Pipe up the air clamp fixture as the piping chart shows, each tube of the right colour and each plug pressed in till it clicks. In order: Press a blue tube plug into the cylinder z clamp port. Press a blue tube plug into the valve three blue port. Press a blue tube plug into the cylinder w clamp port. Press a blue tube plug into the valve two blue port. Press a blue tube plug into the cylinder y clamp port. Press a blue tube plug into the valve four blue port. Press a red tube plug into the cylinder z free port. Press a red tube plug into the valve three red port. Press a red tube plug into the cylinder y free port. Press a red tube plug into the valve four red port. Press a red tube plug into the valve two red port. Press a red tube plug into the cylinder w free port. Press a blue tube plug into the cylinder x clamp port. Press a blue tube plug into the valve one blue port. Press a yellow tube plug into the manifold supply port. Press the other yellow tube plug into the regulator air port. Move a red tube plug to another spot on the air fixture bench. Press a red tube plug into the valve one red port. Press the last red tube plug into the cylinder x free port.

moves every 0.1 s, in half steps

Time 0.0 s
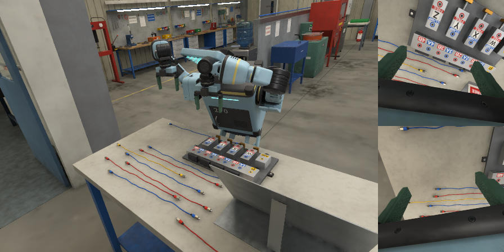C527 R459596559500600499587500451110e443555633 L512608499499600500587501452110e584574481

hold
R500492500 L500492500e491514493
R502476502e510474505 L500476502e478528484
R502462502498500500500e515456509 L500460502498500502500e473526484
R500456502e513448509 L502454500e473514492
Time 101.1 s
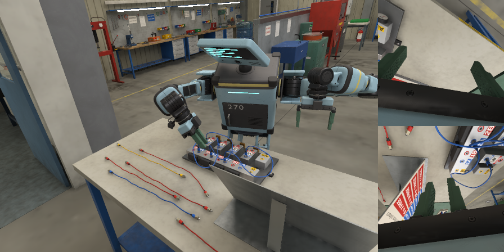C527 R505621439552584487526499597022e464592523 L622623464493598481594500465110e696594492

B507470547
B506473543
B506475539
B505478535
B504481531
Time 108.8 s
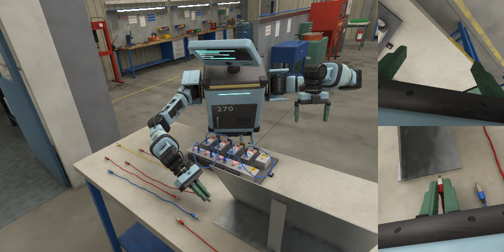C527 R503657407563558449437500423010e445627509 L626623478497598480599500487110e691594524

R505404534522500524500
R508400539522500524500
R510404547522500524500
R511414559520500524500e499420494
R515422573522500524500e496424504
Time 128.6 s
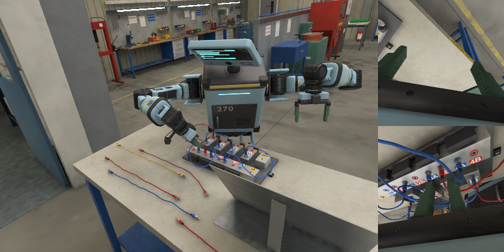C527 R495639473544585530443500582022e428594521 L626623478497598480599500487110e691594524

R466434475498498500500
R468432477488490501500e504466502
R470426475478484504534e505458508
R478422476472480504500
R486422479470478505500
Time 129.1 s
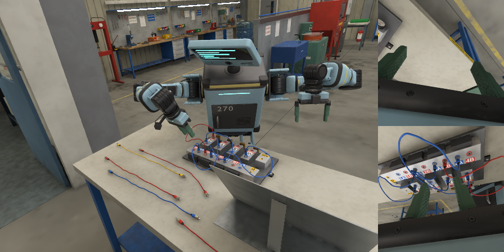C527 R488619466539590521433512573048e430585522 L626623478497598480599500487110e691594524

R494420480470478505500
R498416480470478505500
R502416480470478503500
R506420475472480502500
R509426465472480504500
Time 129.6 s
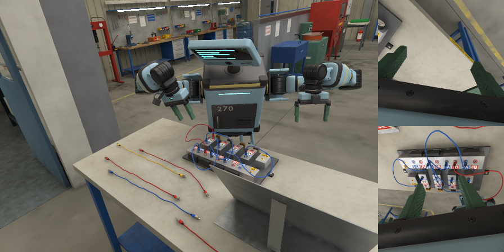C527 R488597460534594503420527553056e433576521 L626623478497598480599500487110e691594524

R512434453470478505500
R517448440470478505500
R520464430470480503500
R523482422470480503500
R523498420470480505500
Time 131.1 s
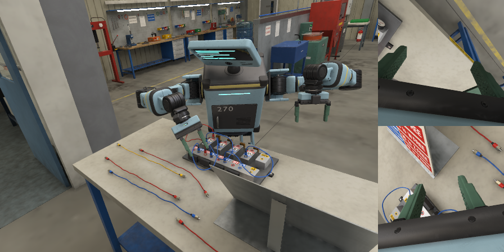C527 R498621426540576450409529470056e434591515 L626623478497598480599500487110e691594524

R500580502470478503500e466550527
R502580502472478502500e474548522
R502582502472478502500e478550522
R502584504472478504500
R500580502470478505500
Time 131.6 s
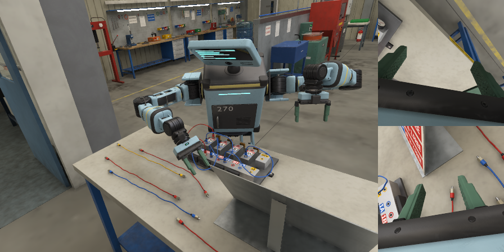C527 R499643426550563440417515446056e427605522 L626623478497598480599500487110e691594524

R500580502470480503500
R502568502470480503500
R500556502474480502500
R498548502484488501500
R498538500494496501500
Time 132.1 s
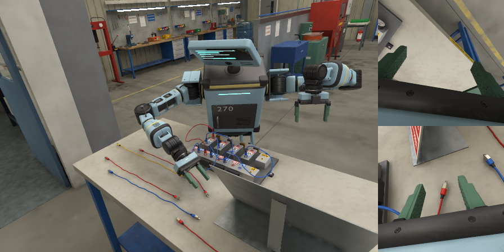C527 R499659427558550436426500433056e425618526 L626623478497598480599500487110e691594524

R502522500
hold
hold
hold
R511522491500500500480
R522542482
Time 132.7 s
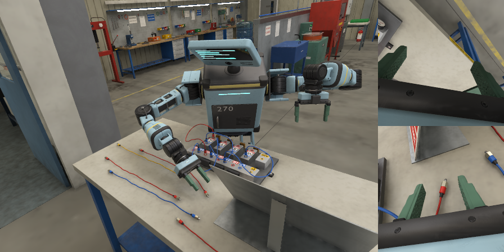C527 R500662426559550436426500432054e426620525 L626623478497598480599500487110e691594524

R521542486500498500500
R505526493
R498516500
R500510502
hold
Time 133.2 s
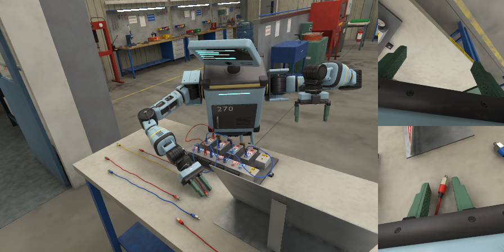C527 R502669424559549436427500432036e429624522 L626623478497598480599500487110e691594524

R500504500500500502464
hold
hold
hold
hold
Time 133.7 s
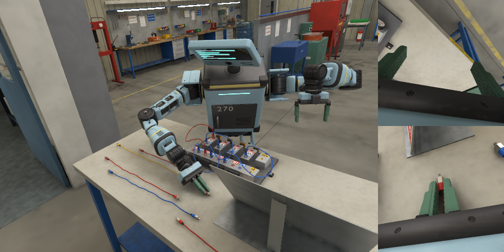C527 R502669424559550436427500432010e429624522 L626623478497598480599500487110e691594524

hold
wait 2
R500484502e496482498
R503460506502500502500
R507434509507498509500
R507424513516496521500
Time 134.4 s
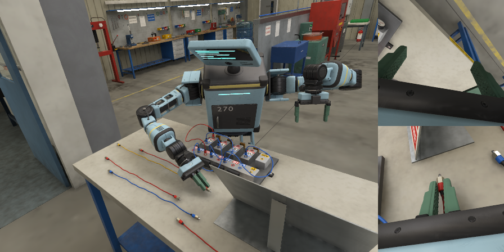C527 R503662425558553438427499431010e428618522 L626623478497598480599500487110e691594524

R507412515520494524500
R510402517520492526500
R512398521520492526500e518416478
R512396525520494526500
R513400529520494524500
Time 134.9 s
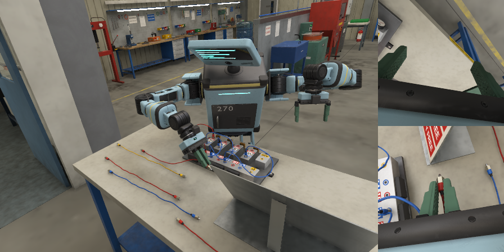C527 R505635431545576452432494427010e431598517 L626623478497598480599500487110e691594524

R515404535520494524500
R520406544520494526500
R525416556520494526500
R530430570520494526500
R533444579520494524500e534436499
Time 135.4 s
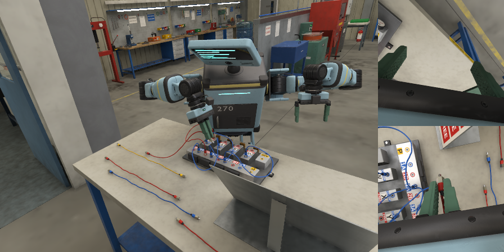C527 R511612445527591470438492422010e441579513 L626623478497598480599500487110e691594524

R536458589520494524500
R539472595520494526500
R541484599520492526500
R543494601520492526500
R541500599522494524500e546462494
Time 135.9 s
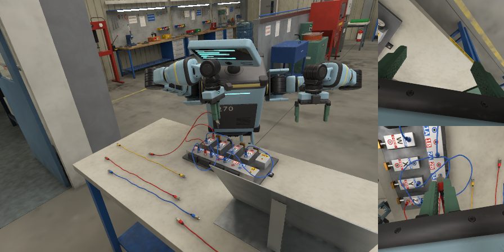C527 R520605471504599487445491417010e450566513 L626623478497598480599500487110e691594524

R541506601522494524500
R541512601520494526500
R541518601520494526500
R539530595522494524500
R534548585522494524500e565492480
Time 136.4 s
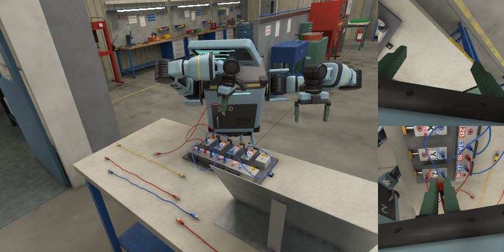C527 R530609498480598505451494413010e465559510 L626623478497598480599500487110e691594524

R521574556520494524500
R508594525520494524500
R501608510520494524500
R500606502518494524500
R500584502511496515500e538544473
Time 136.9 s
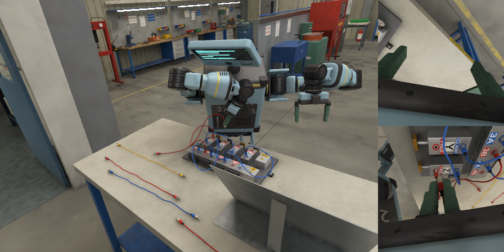C527 R532634505457588521457500410010e481569500 L626623478497598480599500487110e691594524

R500564502
R500548500
R498540500
R500530500
R500522500
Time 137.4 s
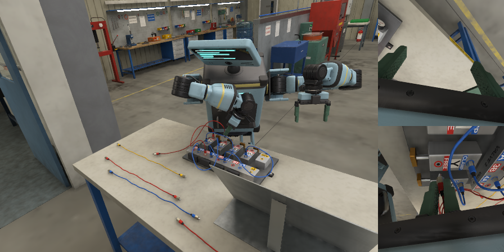C527 R532647506455586522457500410010e484576497 L626623478497598480599500487110e691594524

R500510500
hold
hold
R500502500
R500508500498500502500
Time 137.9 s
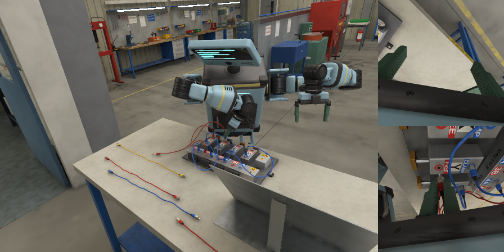C527 R532649506455586522457500410010e484577496 L626623478497598480599500487110e691594524

R500516500498500504500
R502518500500500504500
R502516500500500502500
R500516500
R498518500
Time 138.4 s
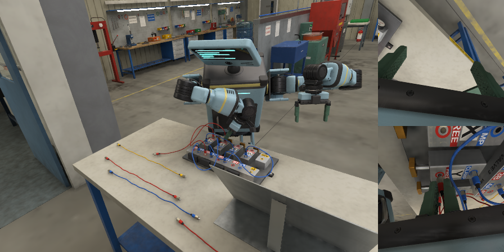C527 R532653506453586521457499410010e486579495 L626623478497598480599500487110e691594524

R498520500
R498526500
R498530500
R500528500
hold
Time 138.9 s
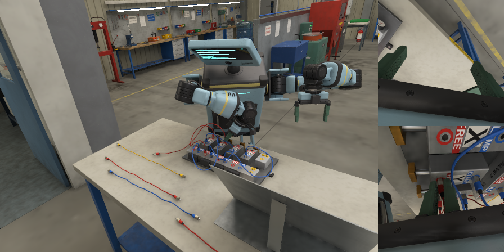C527 R532656506451585521457498410011e487581495 L626623478497598480599500487110e691594524

hold
hold
R500510500500500498500
R500500500
R500498500
R500498500498500500500
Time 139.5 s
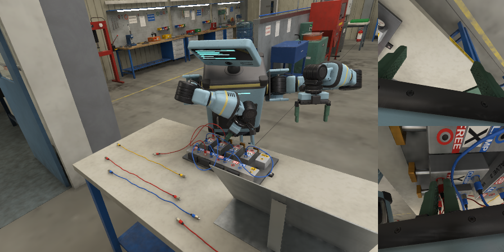C527 R532656506452585522457499410010e487581495 L626623478497598480599500487110e691594524

hold
hold
R500500498500500500512
hold
hold
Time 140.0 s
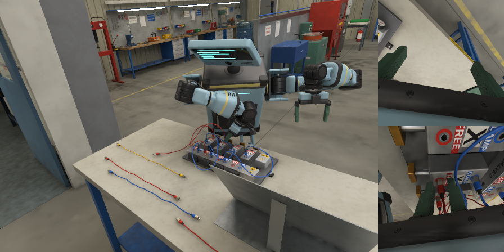C527 R532656505451585521457498410022e487581495 L626623478497598480599500487110e691594524

hold
hold
hold
hold
hold
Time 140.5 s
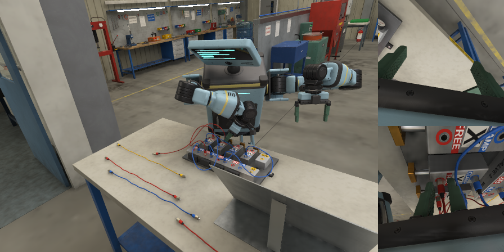C527 R532656506451585521457498410022e487581495 L626623478497598480599500487110e691594524

hold
hold
hold
hold
R510484497
R519466492e515476507
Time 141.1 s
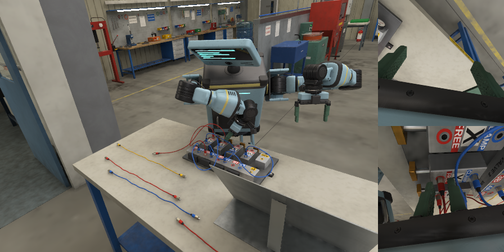C527 R534653505451585521457498410022e488581495 L626623478497598480599500487110e691594524

R529450487
R535436485
R535422483e528450520
R533412483498502498500e527436528
R521418490495514494500e502444526
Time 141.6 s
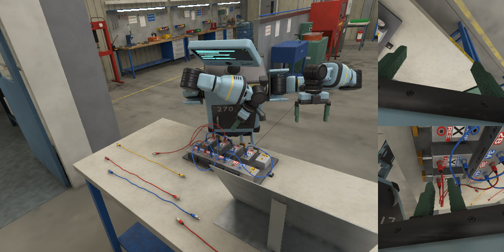C527 R543634501453586521456497410022e494569499 L626623478497598480599500487110e691594524

R508430495495528488500e476456522
R495438494493534487500e460466520
R492438495491536487523
R490438495491536489500
R488438495491536489500
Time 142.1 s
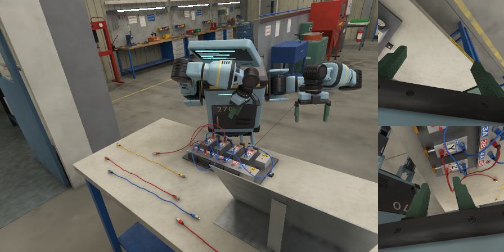C527 R541617500471592527429498429045e484559505 L626623478497598480599500487110e691594524

R485438493489534489500
R483438493487534491500
R481440492487534491500
R479442492487536491500e461468538
R473444488487534493500e461470540
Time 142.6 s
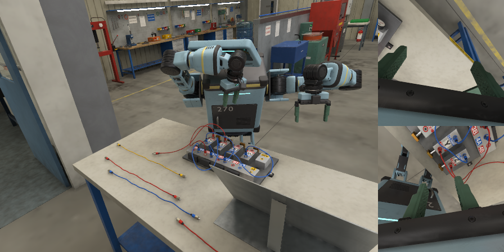C527 R536600498488597522410499456045e472550514 L626623478497598480599500487110e691594524

R465448487488534495500e454486530
R457456486488534495500e448500521
R450464482486534495500e446502525
R446470481486536497500e446508521
R444476481486536499500e448512521
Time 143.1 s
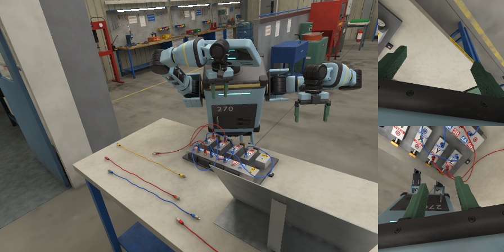C527 R524589493498599511401499488045e459549521 L626623478497598480599500487110e691594524

R442482481484534499500
R440486481484534501500e452510526
R438488481484534501500e454518520
R438494479486534501500
R438498479486534503500
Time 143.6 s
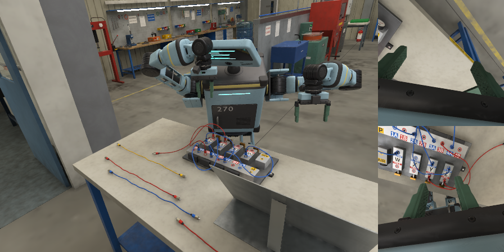C527 R507586488499600497402500521045e446553527 L626623478497598480599500487110e691594524

R438498479484534505500
R438502481484534505500
R438502481486534505500e467520515
R438506479487534507500e471522511
R440512479487534509500
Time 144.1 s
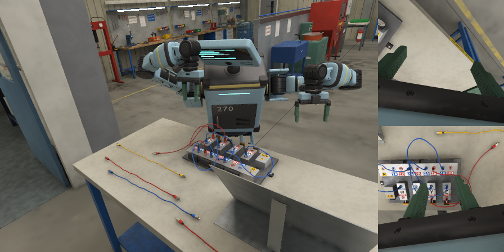C527 R490587482491598485414500551045e437556533 L626623478497598480599500487110e691594524

R442518483487536509500
R442522485487536511500
R449532486489534511500
R457542488489534511500
R471552493491534511500
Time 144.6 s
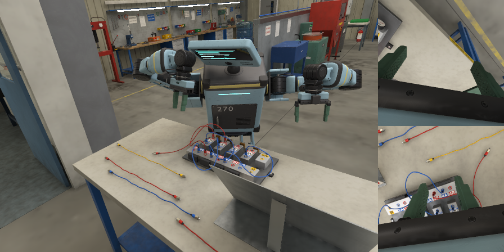C527 R477596478476595479435500576045e431560537 L626623478497598480599500487110e691594524

R486556497491534513500
R494560501491534515500e511498485
R498562502491534515500e516498478
R500562502493534515500e520500472
R500562502495534514500e523502466
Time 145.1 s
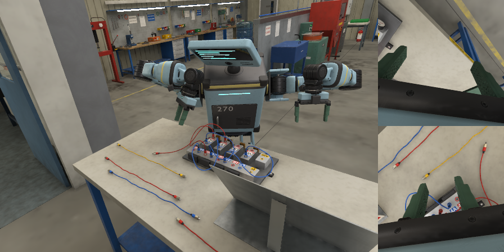C527 R475613478457589483463500593045e434561532 L626623478497598480599500487110e691594524

R498560502495534514500e527504463
R498562502495534514500e529506461
R500562502497534514500
R500560502497534514500
R500562504499536516500e542508456
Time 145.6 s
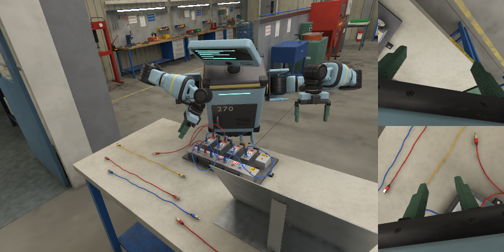C527 R475629479442581497495500600045e443563521 L626623478497598480599500487110e691594524

R500558504501536516500e544510456
R500548502501534516500e540516458
R500544502501532514500
R500542502501520508500
R500536502
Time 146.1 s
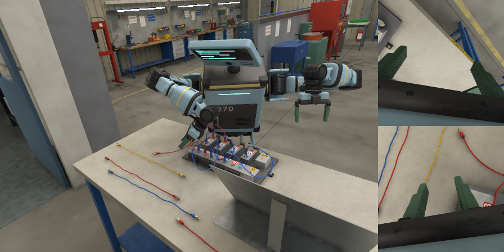C527 R475642479434574514520500598045e453568510 L626623478497598480599500487110e691594524

R500520500
R500508500
hold
hold
R500472500
R498442500
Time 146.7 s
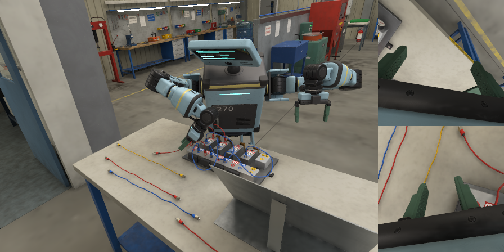C527 R475642479435574513520500598045e453568510 L626623478497598480599500487110e691594524

R498422500
R500414500
R500426500
R500444500
R498472500
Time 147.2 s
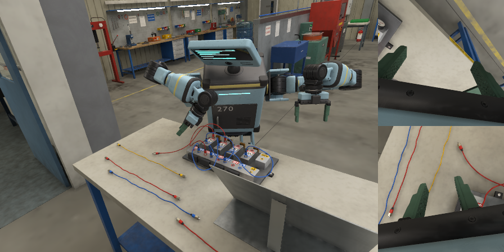C527 R475622479435575513520500598045e451560516 L626623478497598480599500487110e691594524

R500490500
hold
hold
B500501499
B499503493
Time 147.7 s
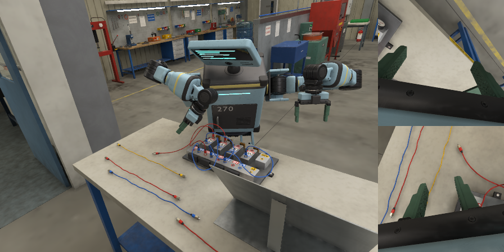C527 R475621479435575513520500598045e452559517 L626623478497598480599500487110e691594524

B496507481
R500500500 B493513466
B491518453
B490523443
B488526436
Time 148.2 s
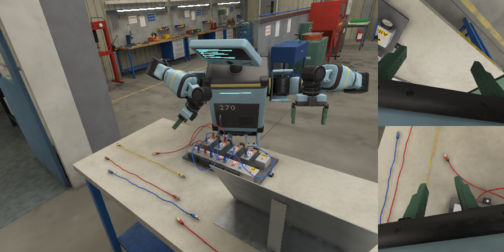C527 R470621494437575522533500594045e452559534 L619623472494598481596500473110e690594508

B487528429
B487529426
B487529426
B488529428
B489527433
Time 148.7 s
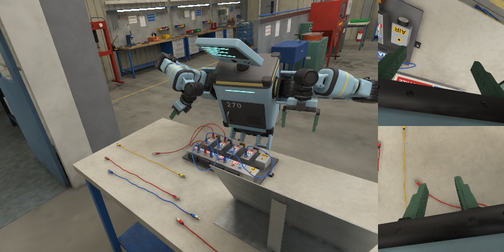C527 R466621524445575538557500582045e459559567 L604623462489598483586500448110e682594478

B490523441
B491519451
B493514464
B495508477
B498503490
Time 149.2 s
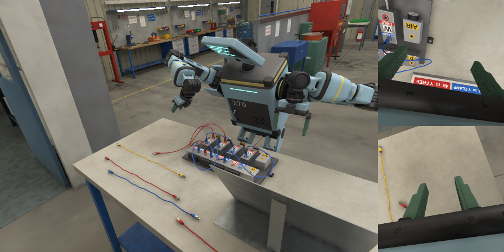C527 R468621542452574547570500571045e468559586 L594623458487598485576500435110e673594461

hold
hold
hold
hold
R489494487502490504500
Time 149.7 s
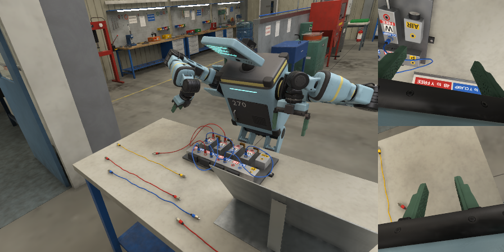C527 R467621543453574547570500571045e468559587 L593623458487598485576500435110e673594461

R473488470507478507500
R460488457507474507500
R453490446507474507500
R444494437507474509500
R435498429505472510500
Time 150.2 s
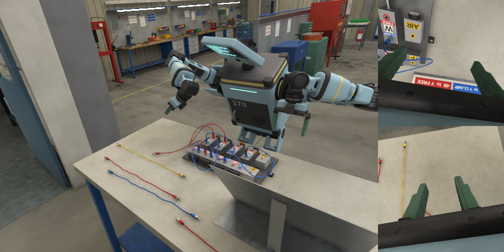C527 R457618530438568539553500585045e471561580 L593623458487598485576500435110e673594461

R433508428505472510500
R437522429505474512500e511520461
R446546437503474512500
R458566452503472510500
R471584466503472510500
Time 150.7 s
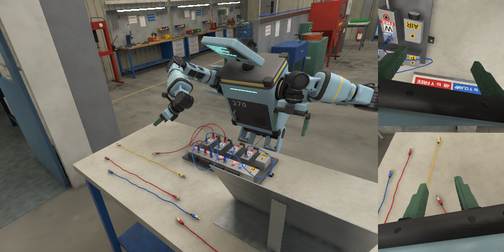C527 R442627513425561525531499595045e472568570 L593623458487598485576500434110e673594461

R480594478501472512500
R489596487501472510500e477558492
R493594491501472510500e470570501
R495584494501474510500e470566505
R497570494501476510500e477558510
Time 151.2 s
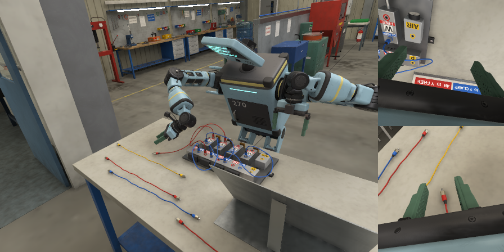C527 R439652509415552506507500600045e466584569 L593623458487598485576500434110e673594461

R498552496499484506500e482554506
R500542498e490542501
R500522498
hold
hold
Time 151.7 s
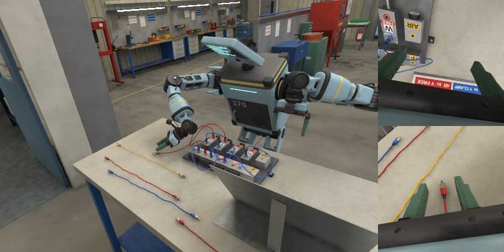C527 R438660508413550499500500600045e464592569 L593623458487598485576500434110e673594461

hold
R486524499502498498480
R476544498
R482544500502498498500
R494528499
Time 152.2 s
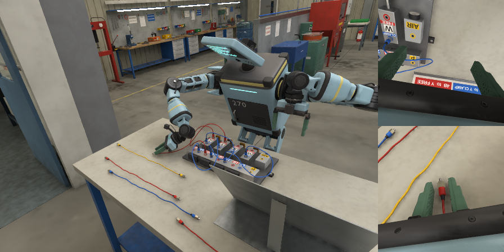C527 R435668507414551499498499600025e463596569 L593623458487598485576500434110e673594461

R500516500
R502510500
hold
R500504500
R500504500500500500475
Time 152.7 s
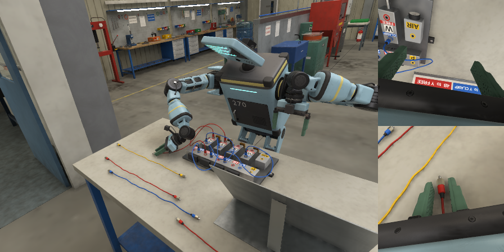C527 R435669507414551499498500600023e463598569 L593623458487598485576500434110e673594461

hold
hold
hold
hold
hold
R502482502
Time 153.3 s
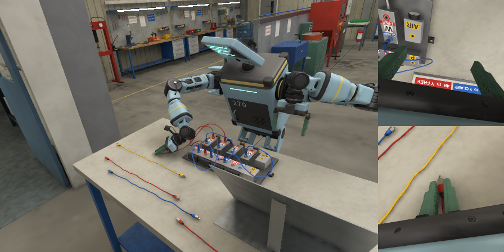C527 R435669507414551499498499600011e463598568 L593623458487598485576500434110e673594461

R504460502500502496500
R506440497499506484500e497456514
R508432497500512472500
R510418495499516466500
R510412497499518466500
